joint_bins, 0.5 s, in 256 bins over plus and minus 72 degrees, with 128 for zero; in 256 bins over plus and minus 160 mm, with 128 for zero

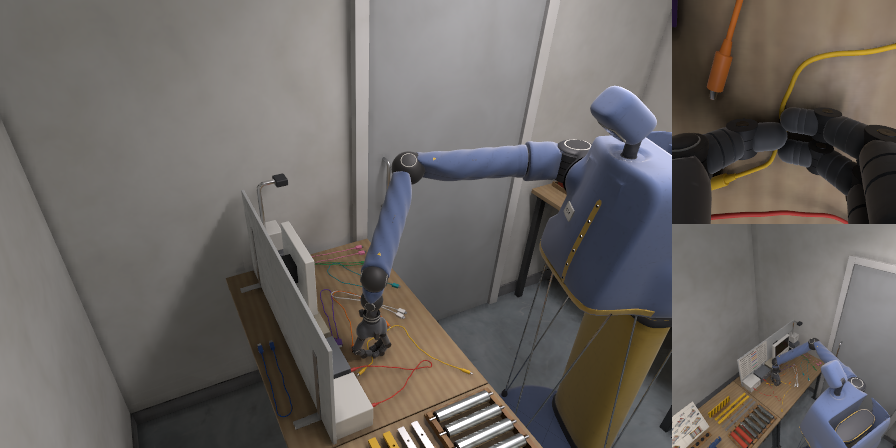R joints 90 10 -122 82 -57 4 -35, 798 26 3, 0 2 -100, -95 -31 0, 0, tips 0 -9 159, 15 6 161, -15 6 161. Torso joints 804. Base. Camera 956 1218 1389, -3 -83 -56, -100 6 -3

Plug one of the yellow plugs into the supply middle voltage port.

131 134 129 141 127 124 132 0 128 132 125 128 126 126 128 123 125 128 128 128 128
